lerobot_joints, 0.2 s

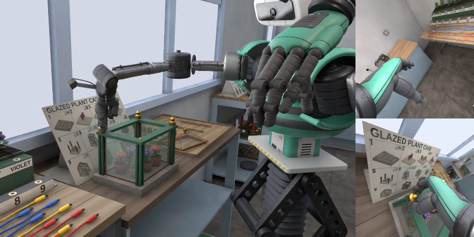R joints 90 25 -92 68 61 -111 127, 571 -226 208, 0 0 -100, 0 -100 0, 17, tips 15 31 124, 23 63 125, 6 61 125, -10 43 56, -22 42 51. L joints 67 122 -35 120 99 -80 32, 300 485 450, 0 1 -100, -91 -42 0, 96, tips 15 12 123, 21 -106 124, 4 -106 125, -13 -107 122, -28 -104 102. Torso joints 368. Base. Camera 528 887 550, -19 -95 -26, -98 18 5
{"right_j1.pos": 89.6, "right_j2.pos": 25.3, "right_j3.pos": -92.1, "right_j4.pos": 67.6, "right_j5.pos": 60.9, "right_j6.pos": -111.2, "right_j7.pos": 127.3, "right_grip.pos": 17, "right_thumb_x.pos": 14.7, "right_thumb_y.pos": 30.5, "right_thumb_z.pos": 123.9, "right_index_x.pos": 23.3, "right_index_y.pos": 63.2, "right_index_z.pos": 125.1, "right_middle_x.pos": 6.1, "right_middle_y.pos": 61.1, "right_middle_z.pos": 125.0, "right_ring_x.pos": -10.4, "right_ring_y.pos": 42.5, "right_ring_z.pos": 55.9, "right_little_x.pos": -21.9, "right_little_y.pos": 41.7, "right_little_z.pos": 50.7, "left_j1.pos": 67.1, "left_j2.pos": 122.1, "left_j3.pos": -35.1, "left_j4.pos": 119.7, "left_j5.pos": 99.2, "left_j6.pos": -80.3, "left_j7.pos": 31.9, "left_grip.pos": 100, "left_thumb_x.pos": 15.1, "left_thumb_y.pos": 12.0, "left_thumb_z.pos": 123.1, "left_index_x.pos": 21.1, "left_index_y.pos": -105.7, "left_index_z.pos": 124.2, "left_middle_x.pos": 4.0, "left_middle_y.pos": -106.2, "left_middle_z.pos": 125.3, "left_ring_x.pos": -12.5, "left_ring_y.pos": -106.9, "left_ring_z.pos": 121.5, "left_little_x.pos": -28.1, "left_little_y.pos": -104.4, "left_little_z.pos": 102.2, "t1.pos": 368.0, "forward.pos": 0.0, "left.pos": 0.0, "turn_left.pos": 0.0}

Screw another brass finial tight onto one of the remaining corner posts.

{"right_j1.pos": 89.7, "right_j2.pos": 25.3, "right_j3.pos": -92.0, "right_j4.pos": 67.5, "right_j5.pos": 61.0, "right_j6.pos": -111.5, "right_j7.pos": 127.1, "right_grip.pos": 2, "right_thumb_x.pos": 17.5, "right_thumb_y.pos": 48.4, "right_thumb_z.pos": 117.9, "right_index_x.pos": 22.3, "right_index_y.pos": 54.0, "right_index_z.pos": 122.0, "right_middle_x.pos": 5.4, "right_middle_y.pos": 53.4, "right_middle_z.pos": 121.1, "right_ring_x.pos": -10.6, "right_ring_y.pos": 42.7, "right_ring_z.pos": 55.7, "right_little_x.pos": -21.4, "right_little_y.pos": 41.3, "right_little_z.pos": 51.0, "left_j1.pos": 67.1, "left_j2.pos": 122.2, "left_j3.pos": -35.1, "left_j4.pos": 119.7, "left_j5.pos": 99.3, "left_j6.pos": -80.3, "left_j7.pos": 31.9, "left_grip.pos": 100, "left_thumb_x.pos": 15.1, "left_thumb_y.pos": 12.0, "left_thumb_z.pos": 123.1, "left_index_x.pos": 21.1, "left_index_y.pos": -105.7, "left_index_z.pos": 124.2, "left_middle_x.pos": 4.0, "left_middle_y.pos": -106.2, "left_middle_z.pos": 125.3, "left_ring_x.pos": -12.5, "left_ring_y.pos": -106.9, "left_ring_z.pos": 121.5, "left_little_x.pos": -28.1, "left_little_y.pos": -104.4, "left_little_z.pos": 102.2, "t1.pos": 368.0, "forward.pos": -0.1, "left.pos": -0.1, "turn_left.pos": 0.0}
